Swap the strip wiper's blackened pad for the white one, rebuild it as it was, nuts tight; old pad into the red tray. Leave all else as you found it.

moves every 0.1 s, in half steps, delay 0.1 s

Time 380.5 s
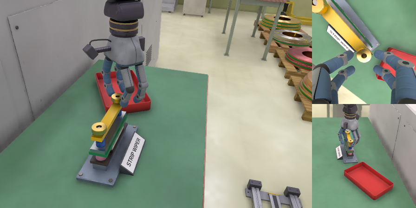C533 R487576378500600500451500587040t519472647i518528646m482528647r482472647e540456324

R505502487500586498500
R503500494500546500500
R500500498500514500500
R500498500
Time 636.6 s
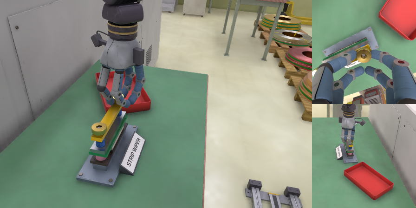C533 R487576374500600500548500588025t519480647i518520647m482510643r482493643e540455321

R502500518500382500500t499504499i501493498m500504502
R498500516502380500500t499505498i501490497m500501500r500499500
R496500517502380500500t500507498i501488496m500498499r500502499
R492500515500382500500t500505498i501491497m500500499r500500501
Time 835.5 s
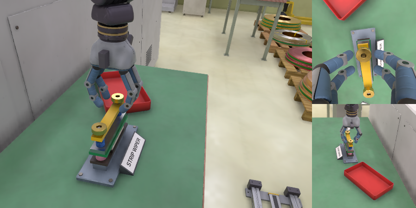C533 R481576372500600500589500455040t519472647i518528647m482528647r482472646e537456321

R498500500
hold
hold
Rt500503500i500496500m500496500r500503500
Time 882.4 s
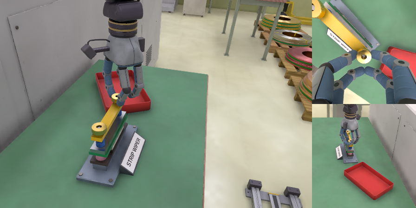C533 R486576379500600500425500567024t519481647i518521647m482508642r482494642e539457325

R483500508502380500500t499506498i501491497m500505502r500495502
R485498508502380502500t499504498i501494498m500506502r500494502
R482500504500382502500t499505498i501493498
R482500500500382500500t499507498i501491497m500501500r500499500
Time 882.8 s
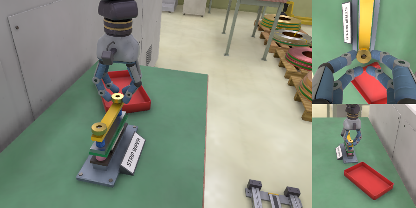C533 R483576380500600500401500490025t519480647i518521646m482513644r482489644e537458326

R481500494502382500500t500510497i501488496m500496498r500504498
R485500490502380500500t500508498i501491498m500498500r500501500
R486498487502380502500t500510497i501490497m500497499r500503499
R490500483500382500500t499508498i501491498m500501501r500499501
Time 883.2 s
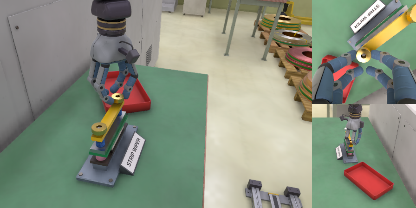C533 R480576378500600500440500420024t519480647i518520646m482511644r482490643e535458325

R490498483500382502500i501490497m500499500r500501500
R492500483500382500500t499509497i501490497
R500500482502382500500t499509497i501491497
R500500484502392502500i501492497m500501500r500499500
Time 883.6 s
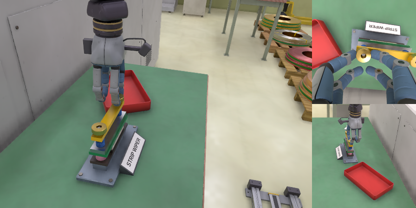C533 R479576375500600500518500402024t519480647i518520646m482510644r482491643e535458323

R504500485500414502500t499505499i501496499m500505502r500495502
R503500492500444500500i501495499
R504500496i501495498
R502500498500494500500i501495498m500502500
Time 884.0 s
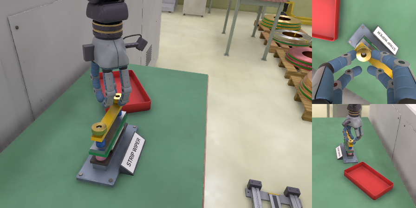C533 R479576373500600500557500418025t518479647i518521647m482514645r482487645e536457322

Rt500505498i501495499
R500500500
R500500500500504500500t500503499i501498500
R500500502500508500500t500500501i500500499
R498500502500520500500t500499500
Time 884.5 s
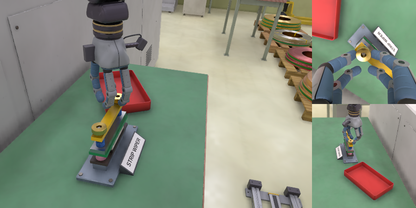C533 R480576373500600500557500418026t519479647i518521647m482516645r482486645e536457322

R496500504500536500500i500501500m500501501r500499500
R497500508498558500500t500499499i500501500m500502500r500498500
R497500512498584500500t500499500i500502500r500497500
R498500516498602500500t500495500i500505500m500505500r500494500
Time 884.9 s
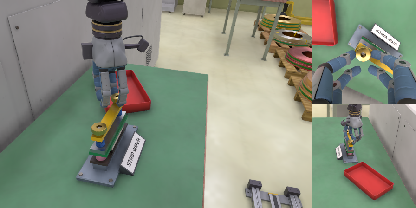C533 R479576374500600500536500407029t519477647i518522646m482516646r482486645e536457323

R500500516500608498500t500494500i500508500m500510501r500489501
R504500516500608498500t500495499r500489501
R508502515500608500500t500498499i500503500m500507501
R510500515498608500500t500500499
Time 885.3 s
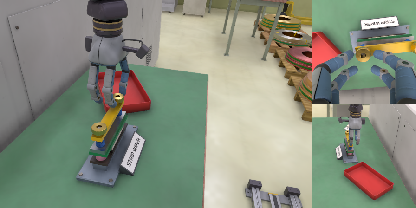C533 R479576378500600500456500410042t519471647i518529646m482525646r482475646e535458325

R512500513498608500500i500499500
R513500509500608500500m500501500
R515500506500608500500m500501500
R516500502498608500500
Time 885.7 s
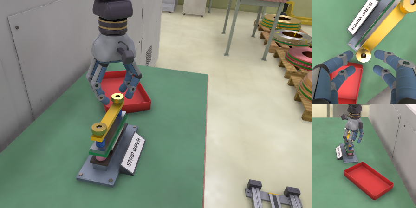C533 R481576380500600500410500456041t519471646i518529646m482527647r482473646e536458326

R516500500498608500500
R516500498500608500500
R515500494500608498500
R515500490498610498500
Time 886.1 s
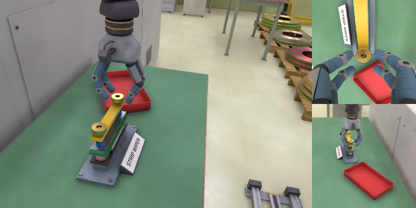C533 R485576380500600500408500539041t519471646i518528646m482528647r482473646e538457325

R513500488498610500500
R509500491500586500500
R504500496500544500500
hold
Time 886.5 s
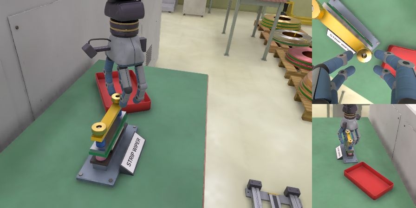C533 R487576378500600500448500586041t519471646i518528646m482528647r482473646e540456324

R500500500
R500500500500500500500
hold
R500500500
Rt500503500i500497500m500497500r500503500
Rt500506500i500494500m500495500r500504500
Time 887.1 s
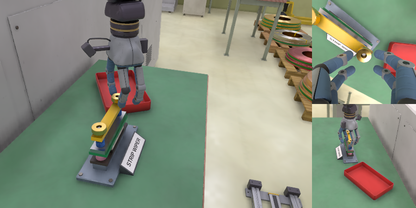C533 R487576378500600500453500588040t519472646i518528646m482528647r482473646e540456324

Rt500509500i500491500
Rt500504500i500496500m500495500r500504500
Rt500504500i500496500m500495500r500504500
Rt500499500i500501500m500495500r500504500
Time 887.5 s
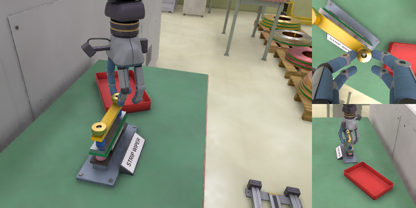C533 R487576378500600500453500588028t519478646i518522647m482522647r482478646e540456324

Rr500504500
Rt500504499i500494498m500495498r500504499
Rt500510497i500486496m500490496r500510496
Rt500513496i500482494m500486494r500514495
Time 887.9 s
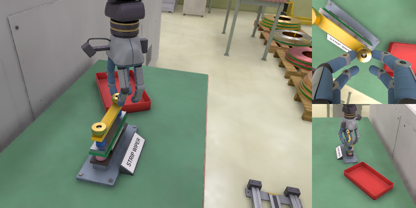C533 R487576378500600500453500588026t519480646i518521646m482515645r482483645e540456324

R498500500500494500500
R498500502500486500500t500512496i500482494m500492497
R496500504500470500500m500497499
R495500507500450500500
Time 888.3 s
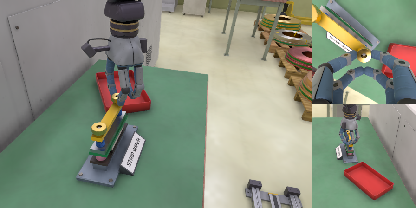C533 R487576378500600500444500583024t519480646i518520646m482506641r482493642e539456324

R493500507502426500500m500498500
R489500507502406500500i500484495
R485500508500394500500
R485500508500388500500t499510497i500485495m500499500r500501500
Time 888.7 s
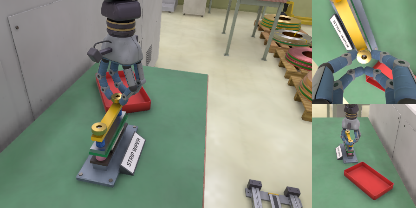C533 R485576379500600500411500545023t520481646i518520646m482506642r482493642e538457325

R485498506502388502500t498509497i500487496m500501500r500499500
R484498502502388502500t499508498i500489497m500502501r500498501
R484500500502388502500t499507497i501491497m500503501r500497501
R484500498502388500500t499507498i501492498m500504502r500497502
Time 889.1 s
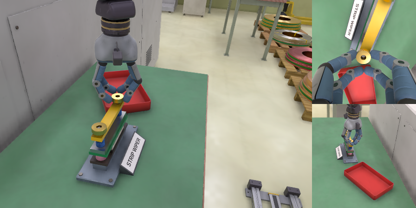C533 R482576379500600500408500461024t519480647i518519646m482508643r482491643e536458325

R485500492502388500500i501493498r500496502
R487500489500388500500i501491497m500501500r500499500
R490500485500388500500i501492497m500501500r500499500
R492500485500388502500i501492498
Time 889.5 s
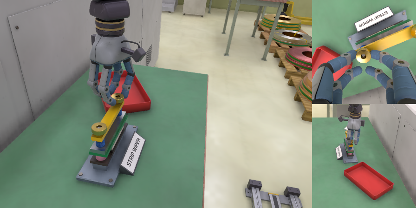C533 R479576378500600500462500407024t519479647i518520646m482510644r482489644e535458325

R498498482502388502500t499508497i501491497
R500500484502388500500t499509497i501490497m500499500r500501500
R500500484502398500500i501490497
R505500487500418500500i501491497
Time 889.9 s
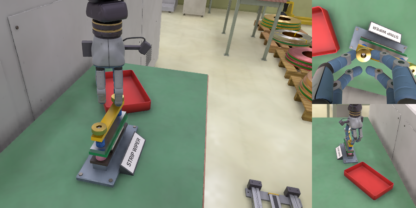C533 R479576374500600501537501407025t519479647i518520646m482510644r482489644e536457323

R505500491500446500500i501489497
R502500496500474500500i502489497m500499500
Ri502490497
Ri502491497m500501500
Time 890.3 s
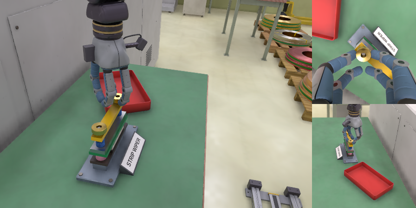C533 R480576373500600500558500419024t519479647i518520646m482509644r482489644e536457322

Rt499508497i502492497r500499500
R500500500500504500500t500504499i501496499m500501500
R500500500500510500500t501500500i500499500m500499500r500501500
R498500502500520500500t500499500i500501500m500499500r500499500
R496500504498534500500m500501500
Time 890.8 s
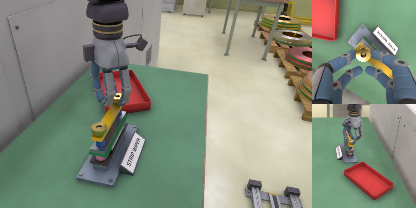C533 R479576373500600501552501415027t519478647i518521647m482510644r482489644e536457322

R497500508498558500500t499500500i500501500r500498500
R498500514500588500500t500499500i500501500m500502500r500498500
R500500516500608500500t500495500i500505500m500506501r500494501
R500500518498616500500t500492499i500508500m500514502r500487502
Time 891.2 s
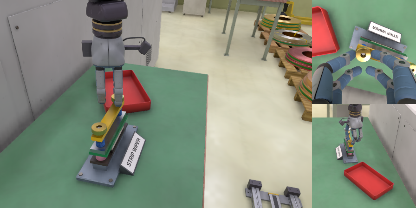C533 R479576375500600500510500400029t519477647i518522647m482511644r482487644e536457323

R504500518498616500500t500495499i500506500m500514502r500487502
R508502515498616498500t500499500i500503500m500512502r500490502
R512500513500616498500t500501500r500494501
R514500513500616500500m500504501
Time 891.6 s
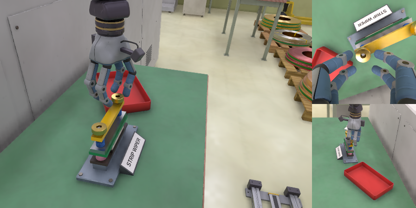C533 R480576379500600500427500432041t519471647i518528647m482526646r482474646e536458325

R515500508500616500500
R517502504498616500500
R518500500498616500500
R518500500500616500500
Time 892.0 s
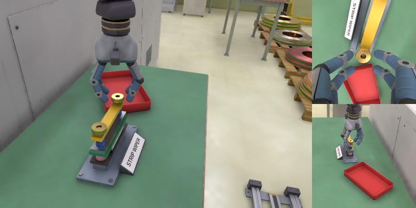C533 R484576380500600500400500506040t519472647i518528647m482528647r482472646e537458326

R516500496500616500500
R515500492498616500500
R513500488498616500500
R511500487498616500500
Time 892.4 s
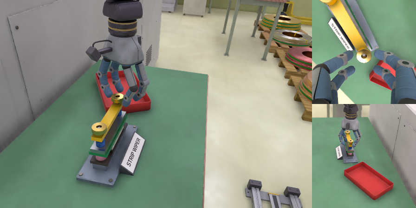C533 R486576379500600500428500570040t519472647i518528647m482528647r482472646e539457325

R508500483500616498500
R504500481500616498500
R500502482498614500500
R498500482498616500500
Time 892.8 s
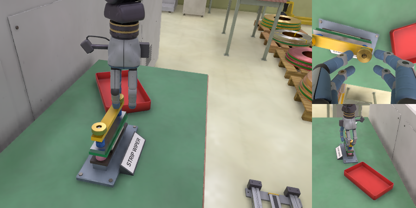C533 R488576375500600500511500599040t519472647i518528647m482528647r482472646e540455322

R494500485500616500500
R488500485500616500500
R486500487500616500500
R485500490498616500500
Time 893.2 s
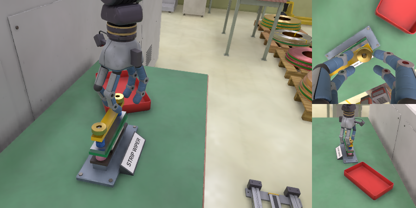C533 R486576372500600500580500560040t519472647i518528647m482528647r482472646e540455321

R485500494498616500500
R484500498498616500500
R482500500500616500500
R482500504500616500500
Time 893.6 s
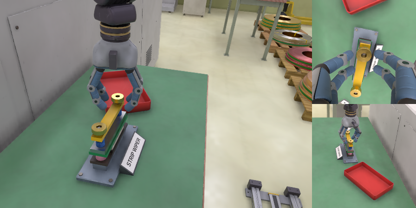C533 R482576371500600500599500483040t519472647i518528647m482528647r482472646e538455321

R486500504498592500500
R494500503498548500500
hold
hold
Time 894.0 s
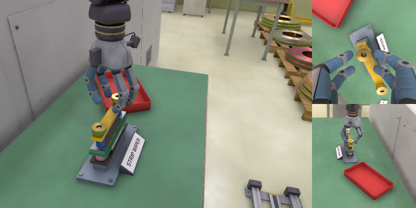C533 R481576372500600500583500445040t519472647i518528647m482528647r482472646e537456322

R500502500500500500500
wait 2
Rt500504500i500496500m500496500r500503500
Rt500507500i500495500m500495500r500505500
Rt500505500i500495500m500495500
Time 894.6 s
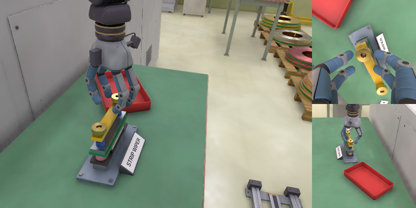C533 R481577372500600500583500445037t519474647i518527647m482526647r482473646e537456322

Rt500505500i500495500m500495500r500505500
Rt500505500i500495500m500495500r500505500
Rt500502500i500495500m500495500r500505500
Rt500503499i500495499m500496499r500504499
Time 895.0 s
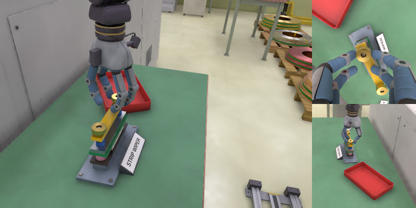C533 R481576372499600500583500445027t519479647i518522647m482520647r482479646e537456322

R500500500t500507497i500489496m500491497r500509497
Rt500512495i500483493m500486494r500513494
Ri500484494
R500498500500496500500t500513496i500482494m500491497r500509497
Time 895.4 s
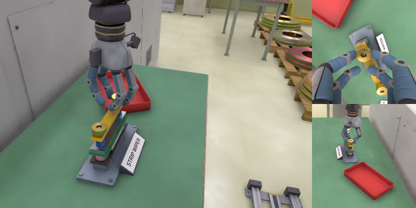C533 R481577372500600500583500445024t519480646i518520646m482510643r482490643e537456322

R502498500500486500500r500504499
R504498498500468500500r500503500
R508500497502450500500t500512496i500483494m500498499
R512500497502426500500t500510497i500485495m500501500r500500501
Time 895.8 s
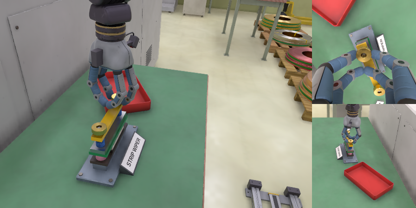C533 R481576372500600500591500458024t519480647i518520647m482506642r482493642e537456321

R516498498502402500500t499508497i500488496m500503501r500498501
R516498500500388500500t499507498i500490497m500504502r500496502
R516500502500382500500t499506498i500491497m500505502r500495502
R517500508502382500500t499505499i500493498m500505502r500494502
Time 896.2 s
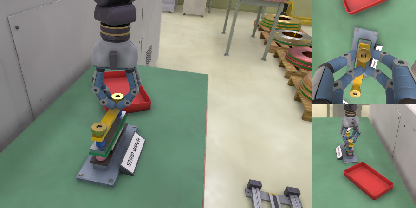C533 R484576371500600500599500514024t519480647i518520647m482509643r482491643e539455321

R516500512502380500500r500496501
R512500515500380500500t500505498i500491497m500501500r500499500
R508500515500382500500t500506498
R506500515500382500500t500506498
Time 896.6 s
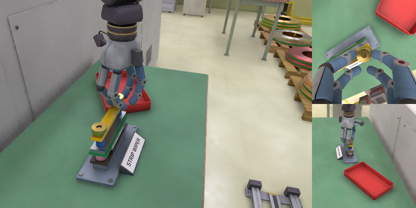C533 R487576373500600500556500583025t519479647i518521647m482513645r482486645e540455322

R502500516502382502500t500507498i500489497m500498499r500502499
R498500516500380502500t499509497i500486495m500495498r500505498
R498498516502380500500t499510497i500485495m500494498r500506498
R492500515502382500500t499508497i501487496m500497499r500503499
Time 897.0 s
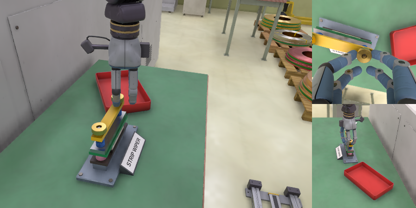C533 R488576377499600500478500597025t519481647i518521647m482511644r482488644e540455323

R490500515502382500500
R487500512500380500500t500507498i501489497m500503501r500498501
R485500508502380500500t500506498i501490497m500504501r500496501
R483498506502380500500i501491497
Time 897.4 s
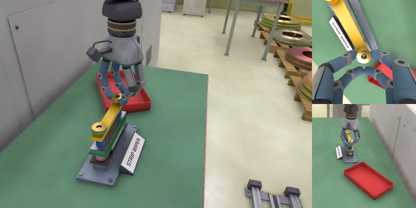C533 R485576379500600500413500549024t519480647i518520646m482508643r482491643e538457325

R482500500502382500500t499505499i501493498m500504502r500495502
R482500500500382500500t499507498i501491498m500501501r500499501
R481500496500382500500t499510497i501488497m500497499r500504499
R485500490500380500500t499507497i501491497m500499499r500501499
